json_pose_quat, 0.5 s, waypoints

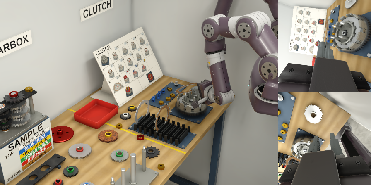R 352 -308 178, 0 -1 -100, -88 -47 1, 30. L 384 -62 166, 65 -67 -35, -38 12 -92, 3. Base. Camera 90 1446 1019, 30 -81 -50, -94 -35 0
{"right": {"position": [0.352, -0.308, 0.178], "rotation": [0.003, 0.858, -0.514, 0.000], "gripper": 0.030}, "left": {"position": [0.384, -0.062, 0.166], "rotation": [0.162, -0.378, 0.731, -0.545], "gripper": 0.003}, "base": [0.000, 0.000, 0.000]}

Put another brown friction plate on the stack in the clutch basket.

{"right": {"position": [0.352, -0.309, 0.178]}, "left": {"position": [0.368, -0.098, 0.120], "rotation": [0.265, -0.310, 0.697, -0.590], "gripper": 0.000}}
